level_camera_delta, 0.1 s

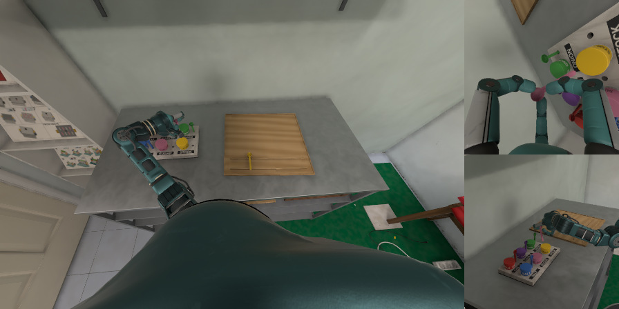R -252 519 511, 20 65 73, -79 55 -26, 22, tips 0 -19 136, 14 8 134, -18 11 137. Base. Camera 689, 0 84 54, 100 0 0

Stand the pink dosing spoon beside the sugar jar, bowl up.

R460512472521488500485t500504498i500500500m504498498 B500500500
